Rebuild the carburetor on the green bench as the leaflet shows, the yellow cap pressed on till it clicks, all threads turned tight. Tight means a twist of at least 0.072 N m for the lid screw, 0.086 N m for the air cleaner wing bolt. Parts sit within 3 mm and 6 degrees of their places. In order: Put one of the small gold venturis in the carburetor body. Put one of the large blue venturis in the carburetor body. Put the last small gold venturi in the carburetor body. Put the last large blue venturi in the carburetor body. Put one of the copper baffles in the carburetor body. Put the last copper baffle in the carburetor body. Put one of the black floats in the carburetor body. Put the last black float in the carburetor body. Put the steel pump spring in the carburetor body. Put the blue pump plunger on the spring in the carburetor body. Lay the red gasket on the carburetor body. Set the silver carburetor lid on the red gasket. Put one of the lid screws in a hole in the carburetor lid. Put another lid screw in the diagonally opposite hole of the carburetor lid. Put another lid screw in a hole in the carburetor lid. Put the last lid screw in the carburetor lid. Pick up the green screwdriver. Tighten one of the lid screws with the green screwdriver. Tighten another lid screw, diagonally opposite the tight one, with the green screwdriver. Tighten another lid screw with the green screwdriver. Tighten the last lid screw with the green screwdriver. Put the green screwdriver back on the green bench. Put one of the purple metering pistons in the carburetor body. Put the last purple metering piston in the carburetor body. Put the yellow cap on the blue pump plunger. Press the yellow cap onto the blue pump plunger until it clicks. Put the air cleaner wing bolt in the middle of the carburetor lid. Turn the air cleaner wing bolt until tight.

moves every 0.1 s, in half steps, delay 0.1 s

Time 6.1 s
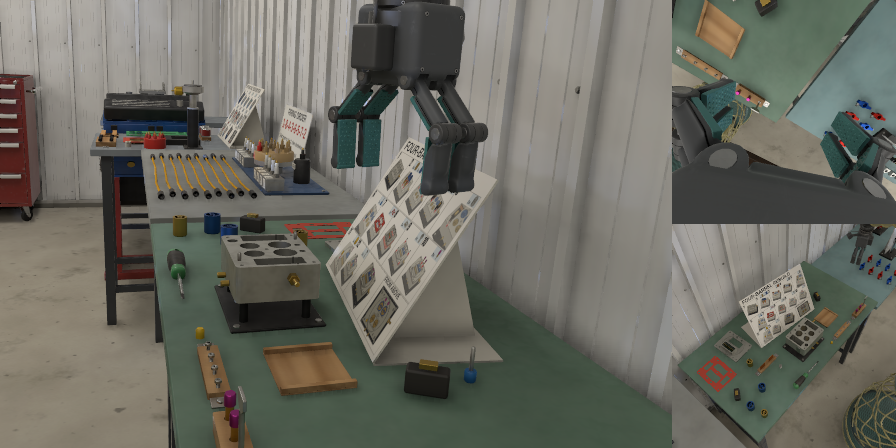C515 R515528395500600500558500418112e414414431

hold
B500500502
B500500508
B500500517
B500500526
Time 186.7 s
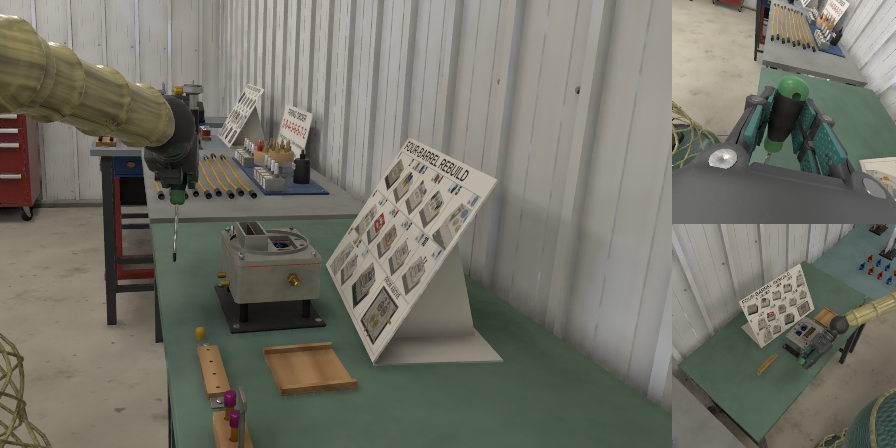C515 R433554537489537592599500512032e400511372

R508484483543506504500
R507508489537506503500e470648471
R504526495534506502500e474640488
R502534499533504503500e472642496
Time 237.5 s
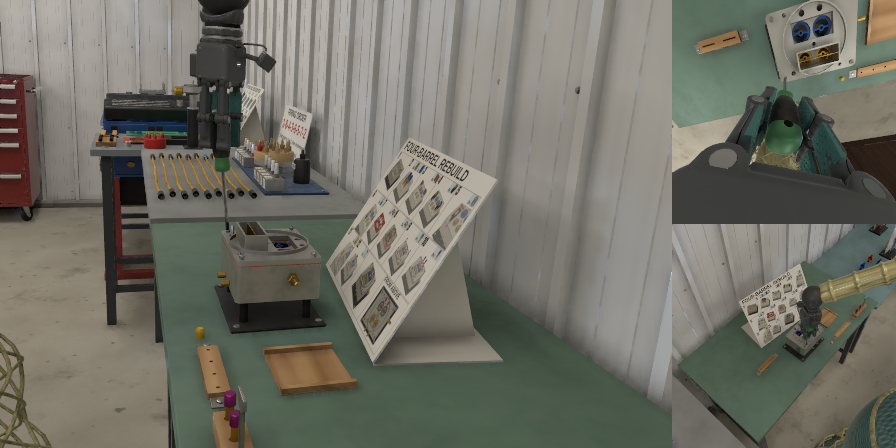C515 R454537519500600500472500404031e391432430

R506502513500596500500e470456566
R507502512500594500500e471458567
R506502506499560498500e479474546
R501502502499522498500
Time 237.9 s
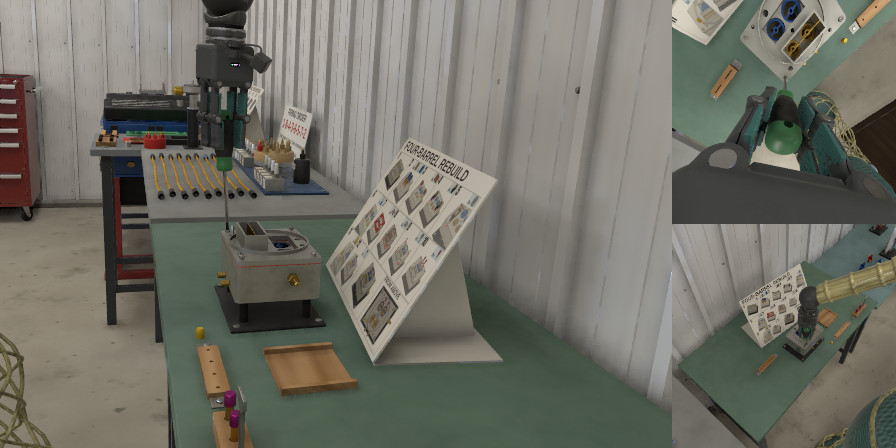C515 R456537522499600500420500440031e386424442

hold
hold
R505504504497540499500
R508504509497572499500e476472564
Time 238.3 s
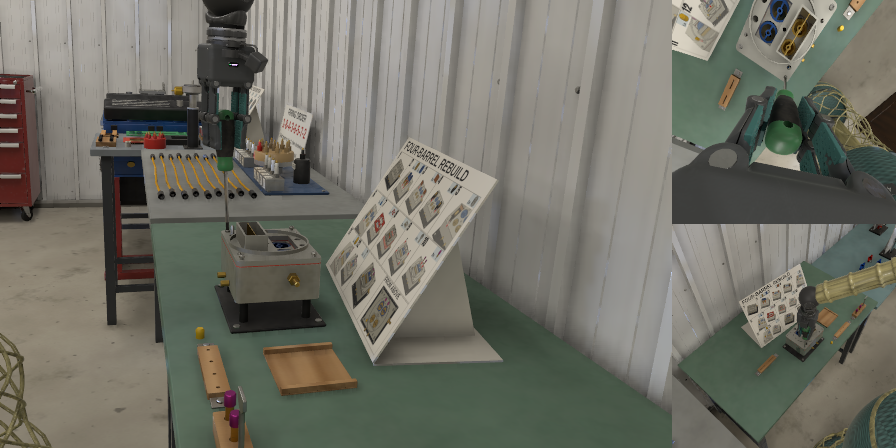C515 R456537522499600501416500446031e384423445

R506504510497554499500e483480548
R502504503499522498500e494492520
hold
hold
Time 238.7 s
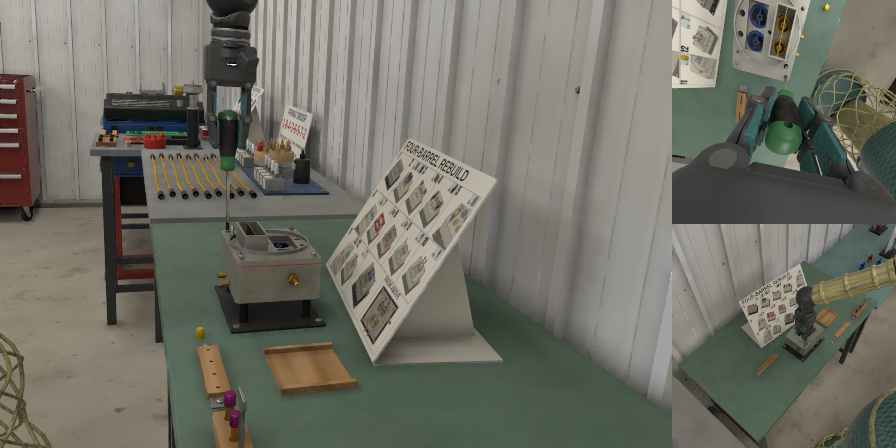C515 R457537523499600500403499475031e382420450

hold
R502504499
R501502494
R504502491
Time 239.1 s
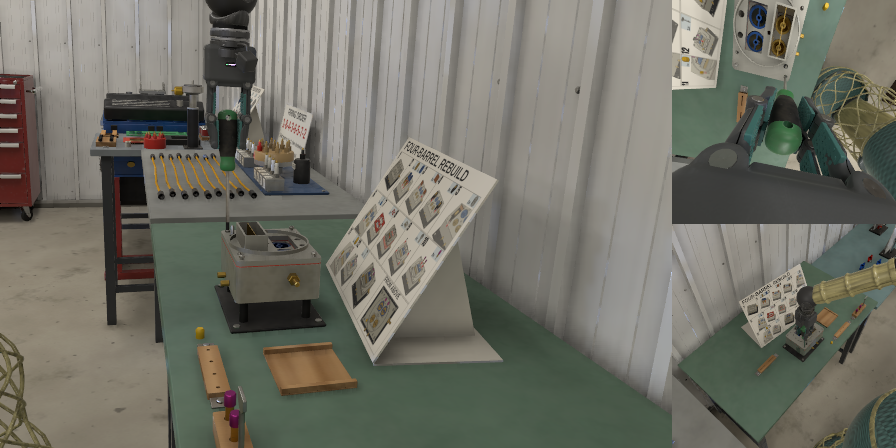C515 R457537523499600500403500475031e382420450

R503502489
R504502491
R503502489
R503502489
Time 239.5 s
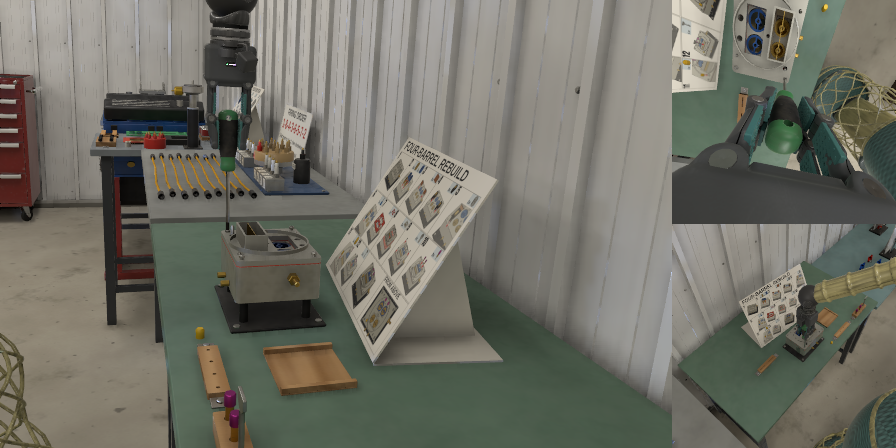C515 R457537521500600501403500476031e382420449

R503502489
R502502492
R503502493497504499500
R502502496497534499500e488490526
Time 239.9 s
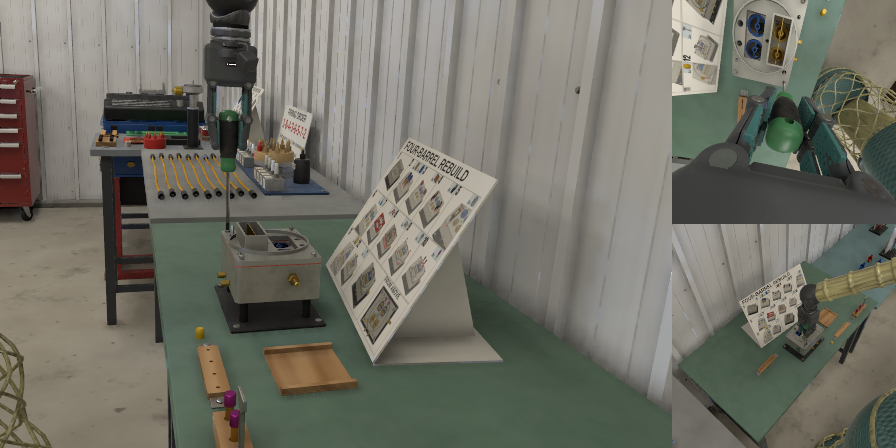C515 R458537519500600501403500477031e381420448

R500504500497560499500
R499502503497546499500
R499502503497520499500
hold
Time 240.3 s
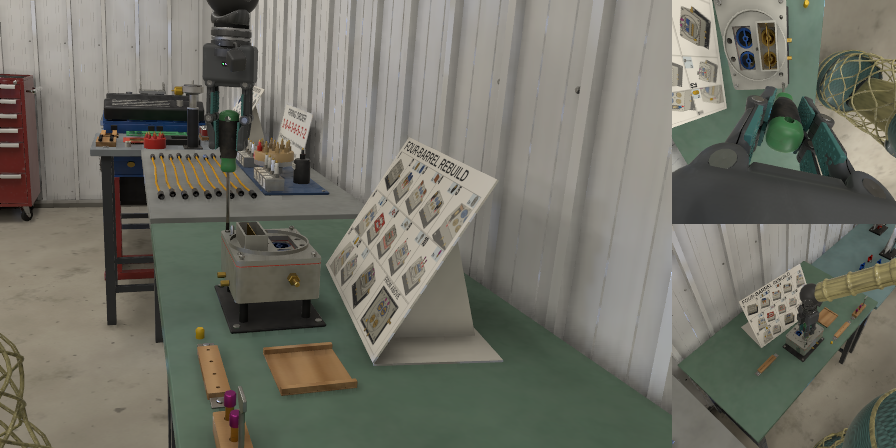C515 R458537519500600500400500505031e378417455

R501502497
R499502498500502500500
R500500500500498500500
R502492499500490500500
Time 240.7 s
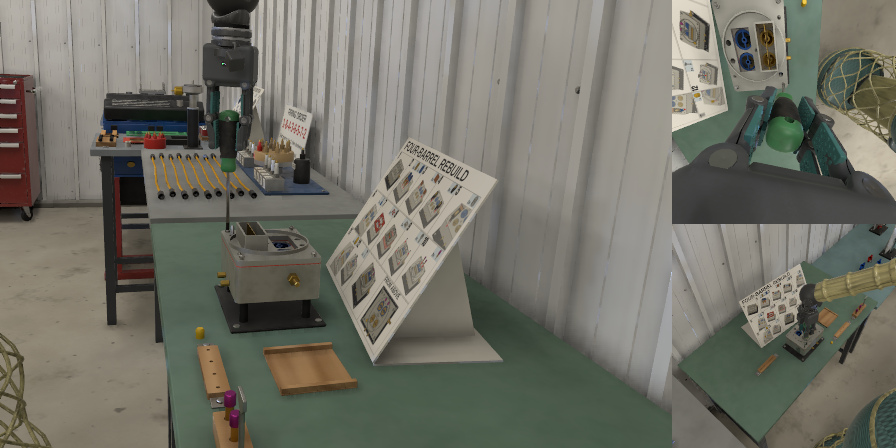C515 R458537519500600500400500505031e378417455

R504472495500482500500
R511452491500472500500e499502461
R518450487500444500500e516518438
R526458481501416502500e531534422
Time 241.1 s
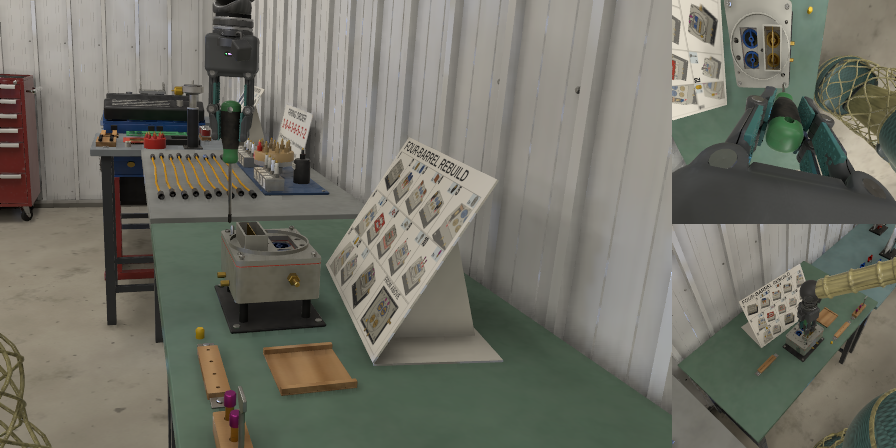C515 R459530518500600500401500487031e379418447

R528468480501400502500e539544419
R526472481501396502500e541548422
R524474482501394502500e540552428
R524474482501394502500e538554436
